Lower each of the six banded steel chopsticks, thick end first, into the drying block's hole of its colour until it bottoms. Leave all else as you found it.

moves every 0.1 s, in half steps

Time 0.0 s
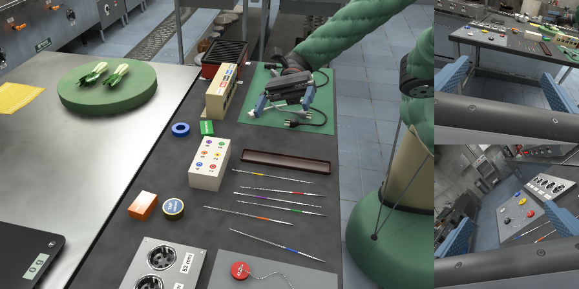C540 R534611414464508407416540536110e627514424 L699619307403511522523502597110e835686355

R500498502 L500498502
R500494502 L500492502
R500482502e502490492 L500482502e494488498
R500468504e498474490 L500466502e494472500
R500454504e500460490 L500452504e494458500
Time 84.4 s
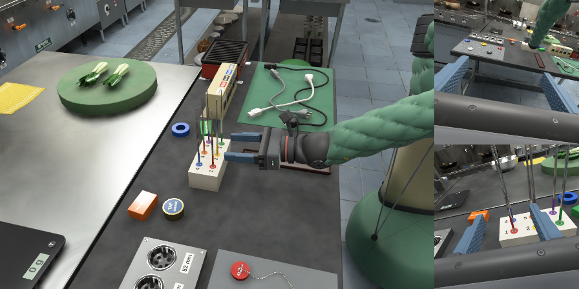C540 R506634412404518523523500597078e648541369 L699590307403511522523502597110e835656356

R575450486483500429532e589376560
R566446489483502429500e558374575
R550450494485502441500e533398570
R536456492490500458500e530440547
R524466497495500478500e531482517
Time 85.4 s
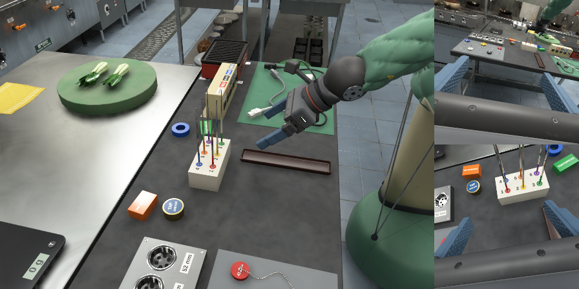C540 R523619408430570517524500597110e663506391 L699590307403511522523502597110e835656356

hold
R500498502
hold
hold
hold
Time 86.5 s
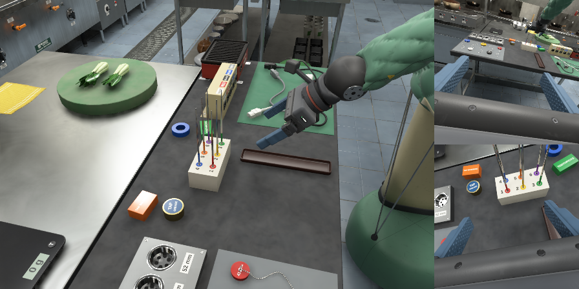C540 R524619408430569517524500597110e663506391 L700590307403511522523502597110e835656356

done
